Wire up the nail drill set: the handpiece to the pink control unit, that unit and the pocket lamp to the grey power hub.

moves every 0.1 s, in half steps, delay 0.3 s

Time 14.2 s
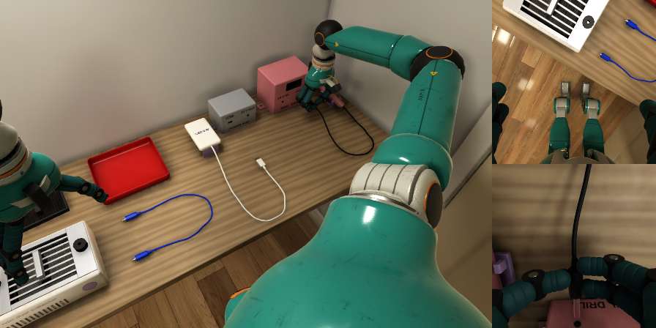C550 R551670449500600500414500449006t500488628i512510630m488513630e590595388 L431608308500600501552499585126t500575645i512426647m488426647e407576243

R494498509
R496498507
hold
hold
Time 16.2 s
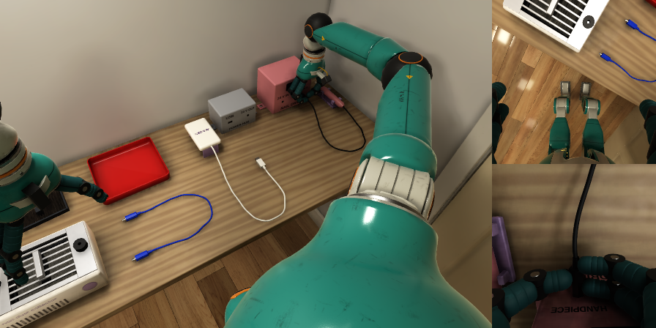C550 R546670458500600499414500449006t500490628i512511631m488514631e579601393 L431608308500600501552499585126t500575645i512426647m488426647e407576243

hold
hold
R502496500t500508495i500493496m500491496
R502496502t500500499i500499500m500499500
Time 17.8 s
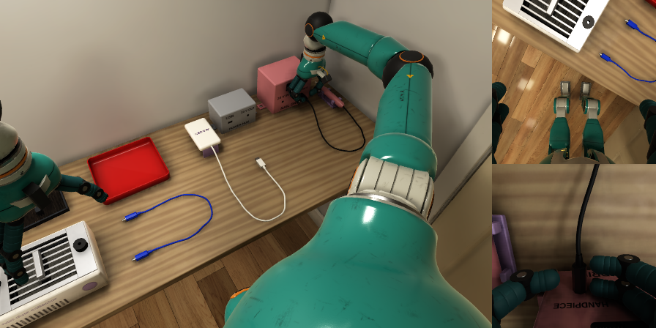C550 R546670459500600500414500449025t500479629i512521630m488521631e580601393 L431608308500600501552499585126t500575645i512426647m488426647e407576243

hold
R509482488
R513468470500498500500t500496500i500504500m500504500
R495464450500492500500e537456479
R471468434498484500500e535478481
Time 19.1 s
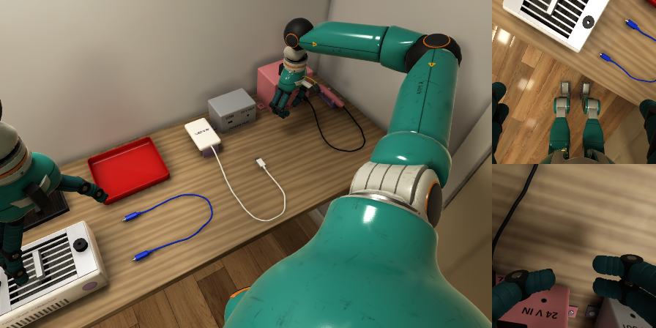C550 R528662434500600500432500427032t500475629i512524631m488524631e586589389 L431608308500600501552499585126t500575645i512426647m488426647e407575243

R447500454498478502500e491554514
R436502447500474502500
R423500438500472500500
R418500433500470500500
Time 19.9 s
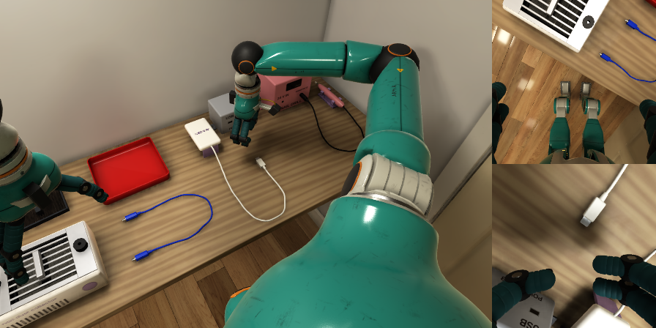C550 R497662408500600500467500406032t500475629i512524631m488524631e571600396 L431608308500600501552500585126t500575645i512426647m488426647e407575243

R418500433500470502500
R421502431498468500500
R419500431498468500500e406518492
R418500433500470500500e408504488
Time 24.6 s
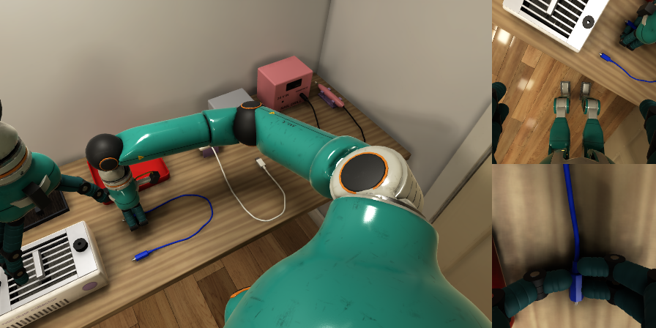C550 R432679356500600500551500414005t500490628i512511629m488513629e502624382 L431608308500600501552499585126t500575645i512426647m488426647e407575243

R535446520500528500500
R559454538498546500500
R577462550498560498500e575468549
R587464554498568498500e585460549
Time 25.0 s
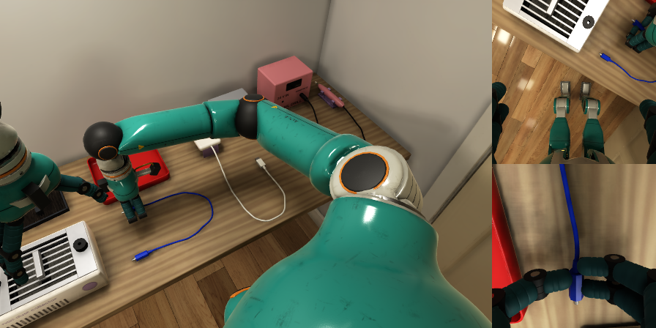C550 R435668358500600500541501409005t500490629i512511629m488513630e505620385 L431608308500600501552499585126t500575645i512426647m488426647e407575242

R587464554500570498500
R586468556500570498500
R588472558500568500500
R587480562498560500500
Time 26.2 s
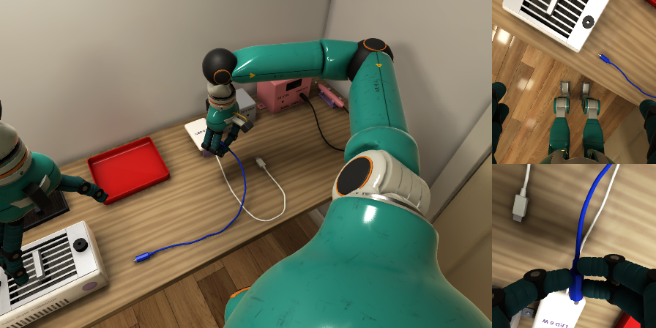C550 R488656395500600500438500421005t500490629i512511629m488513630e561597398 L431608308500600501552499585126t500575645i512426647m488426647e407575242

R581510571500518500500
R581512571500518500500
R581512571502520500500
R581510571502520500500
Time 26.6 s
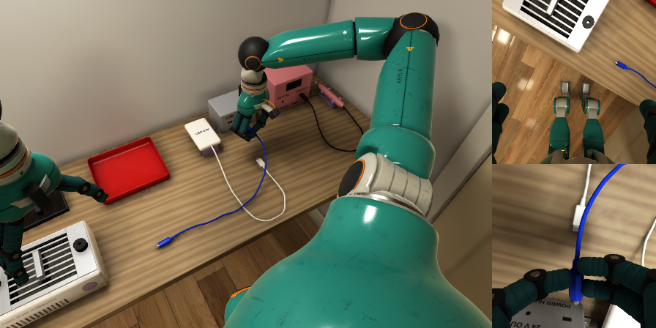C550 R505658410500600500428500431005t500490629i512511629m488513630e574582393 L431608308500600501552499585126t500575645i512426647m488426647e407575242

R581510571500518500500
R579512570500518500500
R573514567500518498500
R546520559502512498500
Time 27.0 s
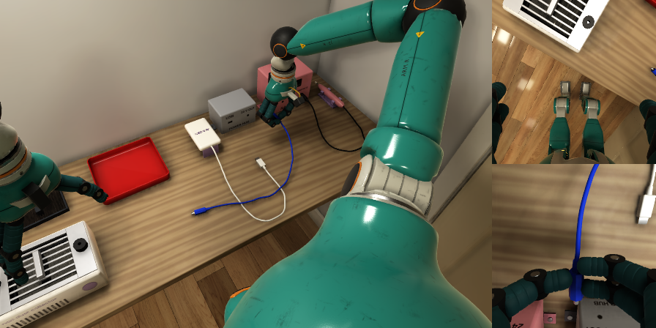C550 R523661426500600500419500442005t500490629i512511629m488513630e577568387 L431608308500600501552499585126t500575645i512426647m488426647e407575242

R518530547
R499534534500502500500
R491530525
R491518512
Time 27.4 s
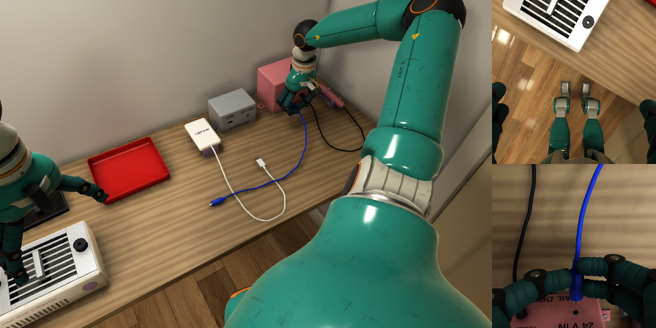C550 R536665439500600500413500450005t500490629i512511629m488513630e578569387 L431608308500600501552499585126t500575645i512426647m488426647e407575242

R495506505
hold
hold
R494500499502498500500
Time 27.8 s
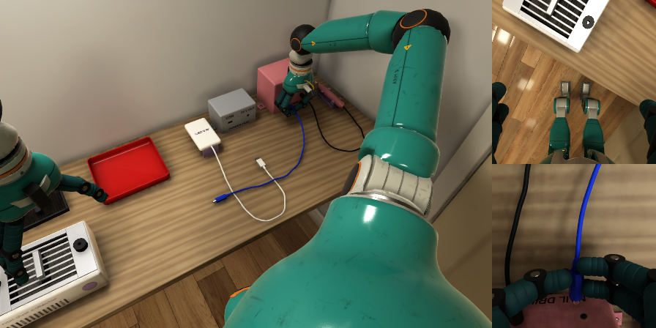C550 R535670443500600499413500451005t500490629i512511629m488513630e577579391 L431608309500600501552499585126t500575645i512426647m488426647e407575243

R490498500502496500500
R489498504
R492500508500498500500
R494502509
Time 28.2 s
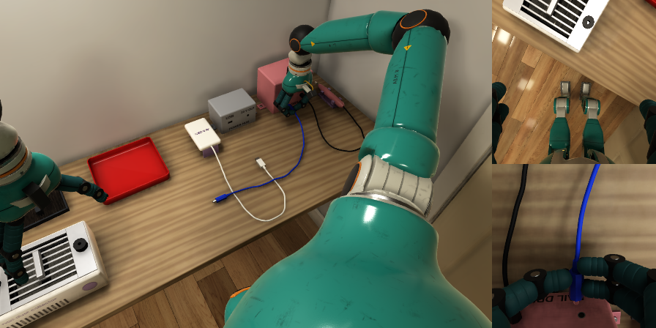C550 R534670443500600500413500450005t500490629i512511629m488513630e577579391 L431608308500600501552499585126t500575645i512426647m488426647e407575243

R496500509
R494498509
R494500509
R494500511
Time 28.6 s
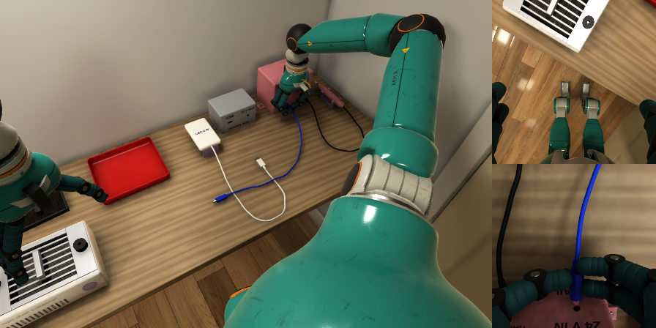C550 R532670445500600500414500449005t500490629i512511629m488513630e577582392 L431608308500600501552499585126t500575645i512426647m488426647e407575243

R495500511
hold
hold
hold
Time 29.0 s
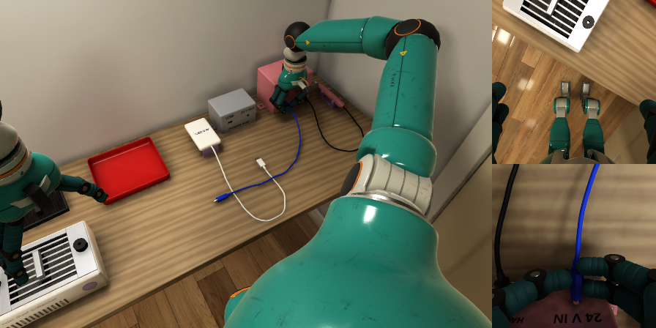C550 R531670447500600500414500449005t500490629i512511629m488513630e576584393 L431608308500600501552499585126t500575645i512426647m488426647e407575243

hold
R493498513
R490498518
R488498518
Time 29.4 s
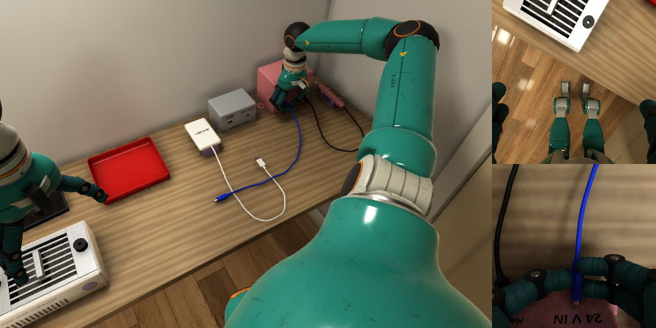C550 R531670447500600500414500449005t500490629i512511629m488513630e576585393 L431608308500600501552499585126t500575645i512426647m488426647e407575243

hold
hold
Rt500517488i500487493m500484492
R493496515
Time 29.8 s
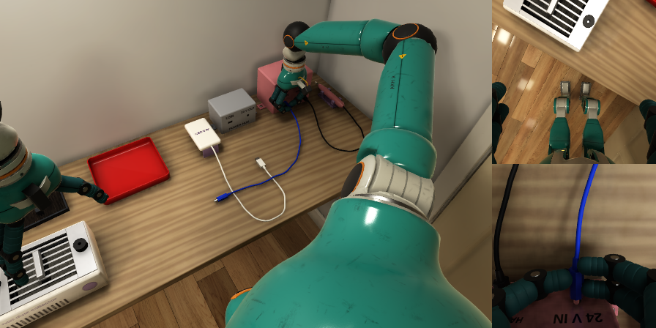C550 R531670447501600500414500449005t500490629i512511629m488513630e575587393 L431608308500600501553499585126t500575645i512426647m488426647e407575243

R496496507
R500496500
R500498498
hold
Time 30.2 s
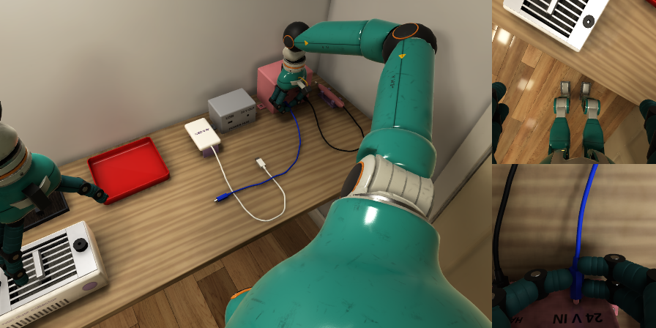C550 R531670447501600500414500449005t500490629i512511630m488513630e575587393 L431608308500600501552499585126t500575645i512426647m488426647e407575243

hold
hold
R494498511500498500500
R487496522500496500500
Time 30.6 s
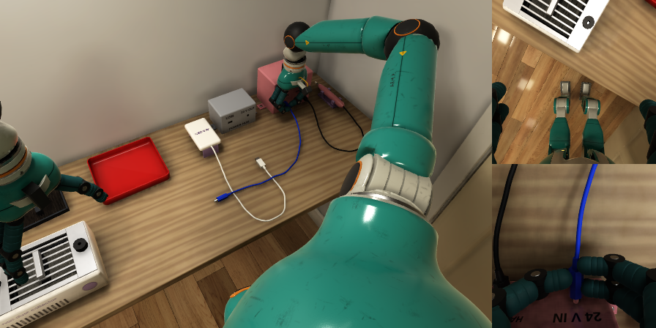C550 R531670447500600501414500449005t500490629i512511630m488513631e576584393 L431608308500600501552499585126t500575645i512426647m488426647e407575243

R487494522
hold
R489494520
hold
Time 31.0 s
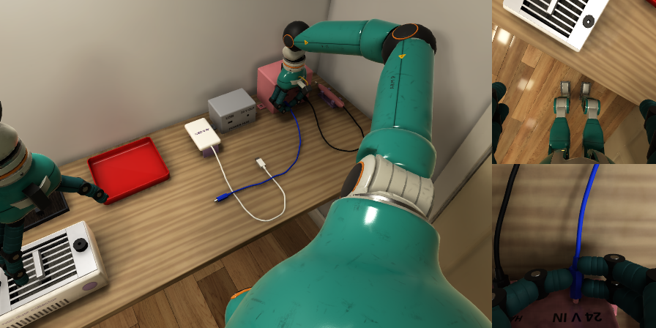C550 R531670447501600499415500447005t500490629i512511630m488513631e575587393 L431608308500600501553499585126t500575645i512426647m488426647e407575243

R490494518
R494494509
R500494500
R500496498
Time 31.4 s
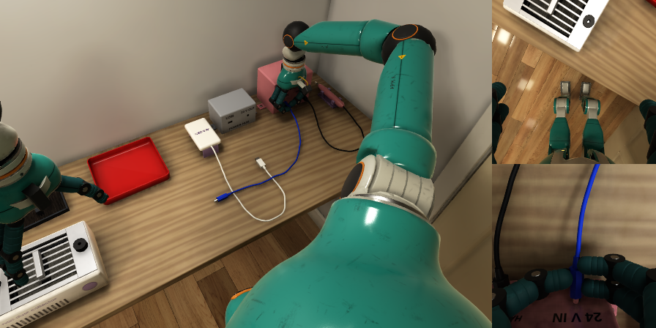C550 R531670447501600499415500447005t500490629i512511630m488513631e575587394 L431608308500600501552499585126t500575645i512426647m488426647e407575243

hold
hold
hold
R493498513
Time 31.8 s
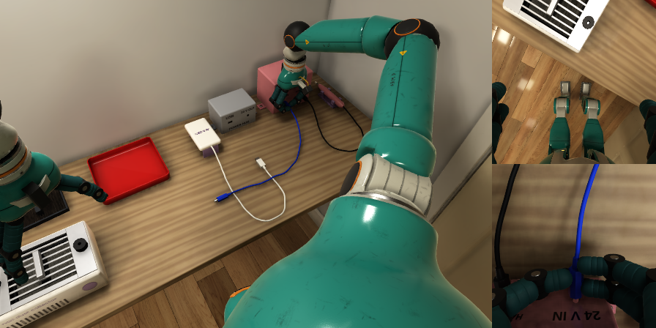C550 R531670447500600501415500447005t500490630i512511630m488513631e576584393 L431608309500600501552499585126t500575645i512426647m488426647e407575243

R487498524
R487496524
hold
hold
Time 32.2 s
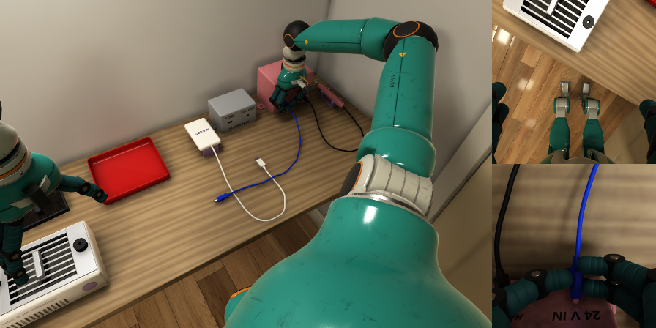C550 R531670447501600499415500447005t500490630i512511630m488513631e576586393 L431608308500600501552499585126t500575645i512426647m488426647e407575243

R489494522
R489494520
R495494511
R500494500
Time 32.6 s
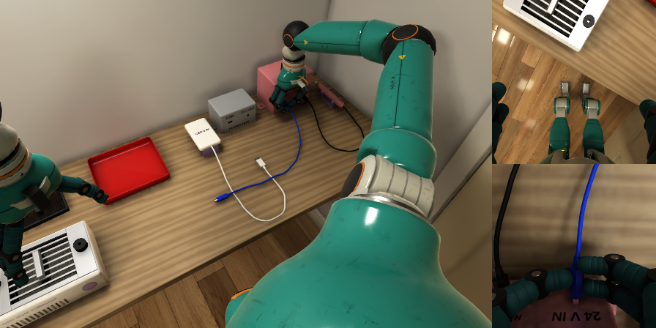C550 R531670447501600499415500447005t500490630i512511631m488513631e575587394 L431608308500600501553499585126t500575645i512426647m488426647e407575243

R500496498
hold
R500498500
hold
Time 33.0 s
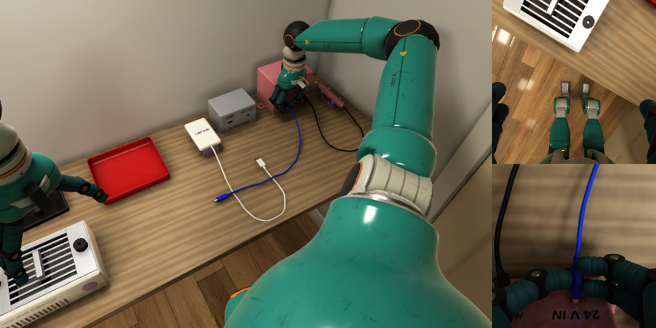C550 R531669447500600501415500447005t500490630i512511630m488513631e576585393 L431608308500600501552499585126t500575645i512426647m488426647e407575242

hold
hold
hold
R493500513
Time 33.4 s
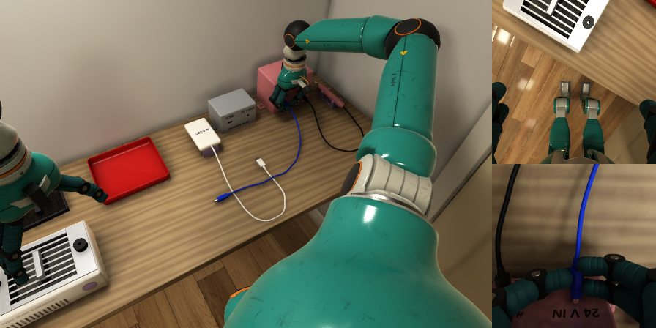C550 R531669447500600501415500447005t500490630i512511630m488513631e576584393 L431608308500600501552499585126t500575645i512426647m488426647e407575243

R487498522500498500500
R487496524
hold
hold
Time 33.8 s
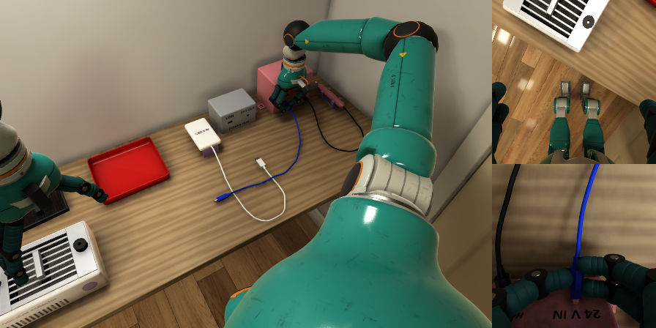C550 R531670447501600499415500447005t500490630i512511631m488513630e576586393 L431608308500600501552499585126t500575645i512426647m488426647e407575243

R496494509
R502494498
R501498496
R500498498
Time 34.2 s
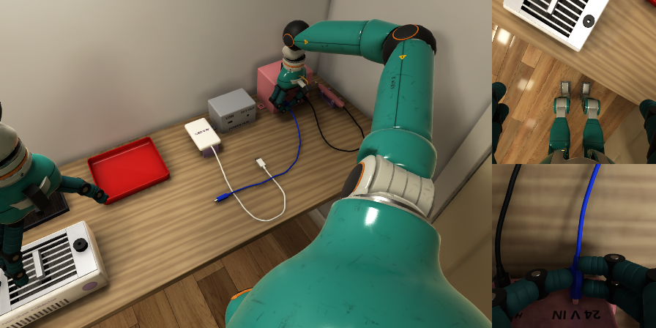C550 R531670447501600500415500447005t500490630i512511631m488513630e575587393 L431608308500600501553499585126t500575645i512426647m488426647e407575243

hold
hold
R500502500498500500500
hold
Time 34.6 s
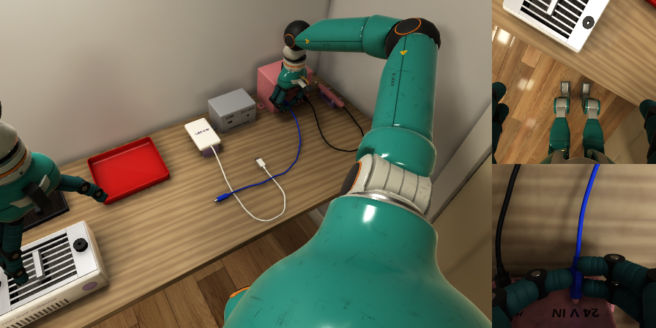C550 R531669447500600501415500447005t500490630i512511630m488513631e576584393 L431608308500600501552499585126t500575645i512426647m488426647e407575243

R500500500
hold
hold
hold
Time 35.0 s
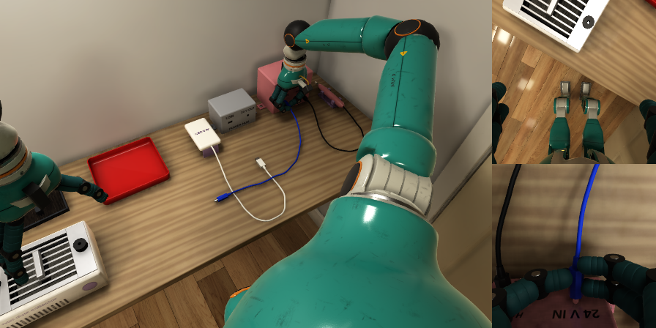C550 R531669447500600500415500447005t500490630i512511630m488513631e576585393 L431608308500600501552499585126t500575645i512426647m488426647e407575243

hold
R503500497
R506500491
R506508489
R506514491
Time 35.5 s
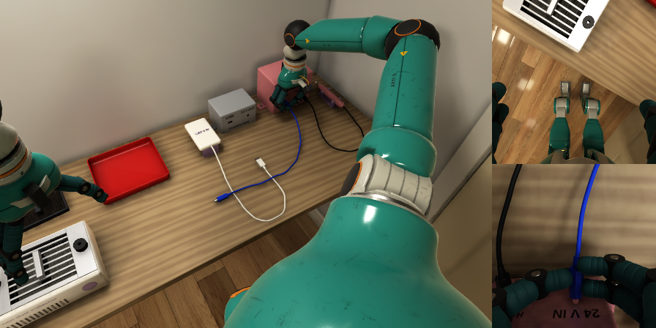C550 R531669447500600500415500447005t500490630i512511630m488513631e576584393 L431608308500600501552499585126t500575645i512426647m488426647e407575243

hold
R502504500
hold
hold
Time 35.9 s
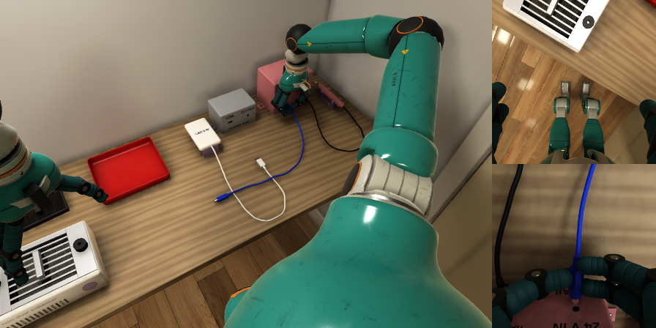C550 R532671445500600500415500447005t500490630i512511630m488513631e577583392 L431608308500600501552499585126t500575645i512426647m488426647e407575243

R498500502497500497500
R495498505
R492500508
R494500509498498500500
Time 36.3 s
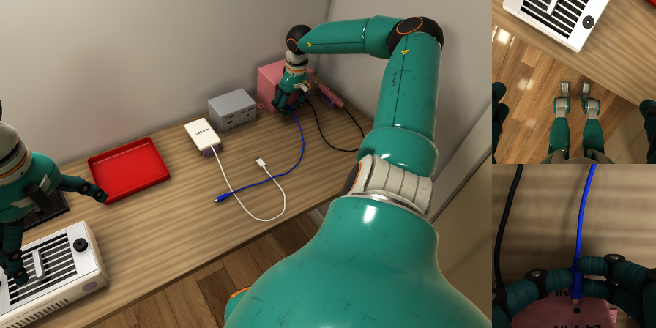C550 R532671445500600500415500447005t500490630i512511630m488513631e577583392 L431608308500600501552499585126t500575645i512426647m488426647e407575243

R496500509
R494500511500500500500
R494498511
R494500511
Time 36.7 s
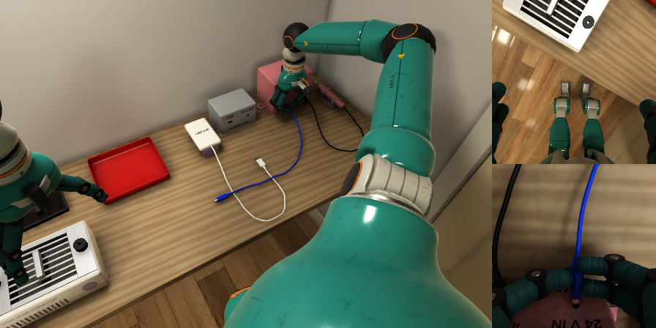C550 R531671447501600497416500446005t500490630i512511630m488513631e575587393 L431608308500600501552499585126t500575645i512426647m488426647e407575243

hold
hold
hold
R493498515
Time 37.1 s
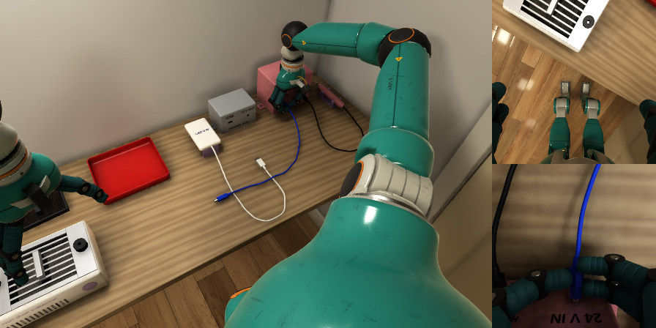C550 R530671448502600497416500446005t500490630i512511631m488513631e574589394 L431608308500600501552499585126t500575645i512426647m488426647e407575243

R489498520
R489498520
hold
R493500513
hold
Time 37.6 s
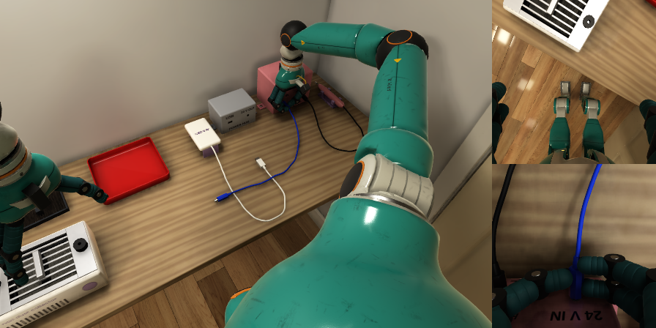C550 R530671449502600497416500446005t500490630i512511631m488513631e573591395 L431608308500600501552499585126t500575645i512426647m488426647e407575243

hold
R497500503
R503500497
R503500495
hold
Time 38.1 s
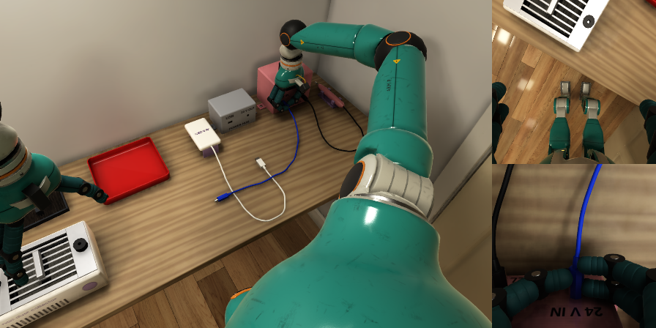C550 R530671449502600497416500446005t500490630i512511631m488513631e573591395 L431608308500600501552499585126t500575645i512426647m488426647e407575243

hold
R500502500t500513490i500490494m500488493
R498502502t500505497i500496498m500495498
Rt500499500i500501500m500501500
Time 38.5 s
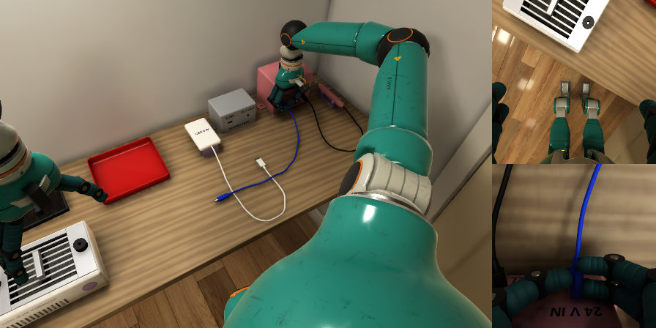C550 R530671449501600498416500446005t500490630i512511630m488513631e574589394 L431608309500600501552499585126t500575645i512426647m488426647e407575243

Rt500498500i500502500m500502500
R500502502t500497500i500504500m500503500
Rt500496500i500505500m500504500
Rt500489501i500509500m500508500
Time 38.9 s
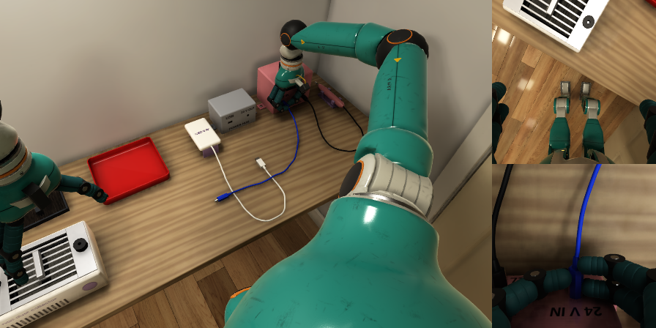C550 R530671449501600498416500446007t500489630i512512631m488514631e574590394 L431608308500600501552499585126t500575645i512426647m488426647e407575243

Rt500492500i500507500m500508500
Ri500504500m500507499
R500496498m500505499
R506482489
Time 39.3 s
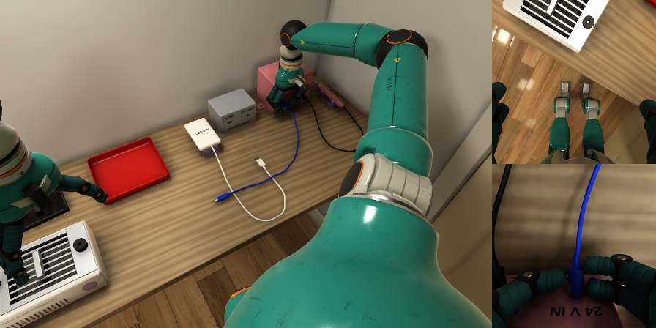C550 R530671449501600498416500446020t500482630i512518630m488520631e574590394 L431608308500600501552499585126t500575645i512426647m488426647e407575243

R512464474500498500500t500496500i500503500m500504500
R506456452500490500500m500499501
R492458433500478500500i500503500
R471476418498464500500
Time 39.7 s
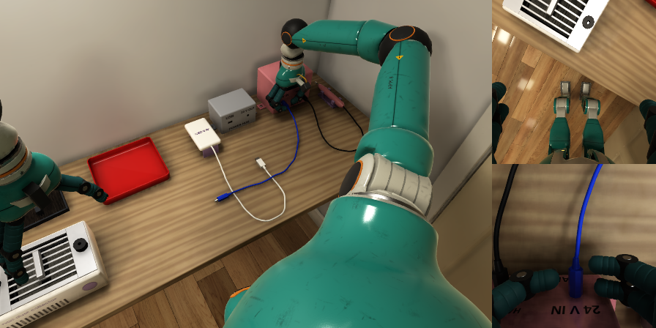C550 R530669448501600498416500446028t500478630i512521631m488526630e575588394 L431608309500600501552499585126t500575645i512426647m488426647e407575243

R452492410498452500500
R442500410498446500500
R440500409498444502500
R442502408498446502500
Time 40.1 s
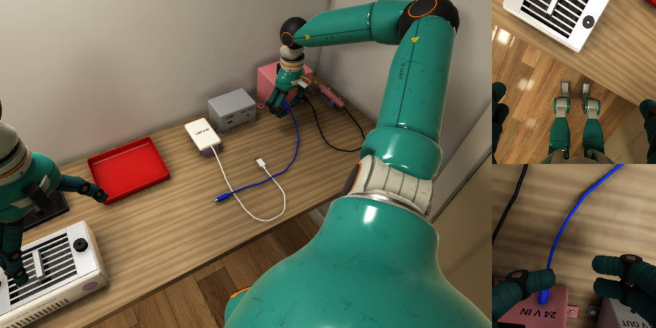C550 R527661433502600499428500430032t500475630i512524631m488525631e577573389 L431608308500600501552499585126t500575645i512426647m488426647e407575243

R442502408500446502500
R442502408500446502500
R442500410498446500500
R444500410498446500500
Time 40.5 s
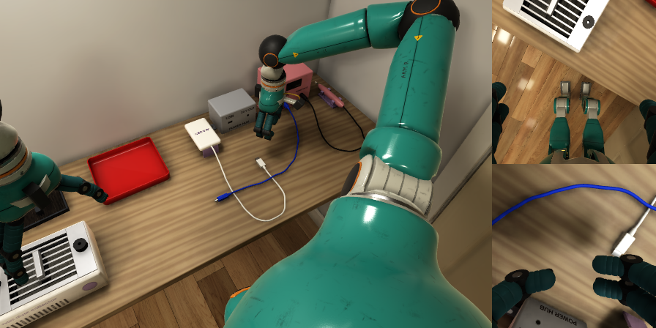C550 R514662413502600499462500407032t500475630i512524631m488524631e577572389 L431608308500600501552500585126t500575645i512426647m488426647e407575243

R442500410500446502500
R442502410500446502500e452580524 Le500498500
R444502412500446500500
R450500419500452500500
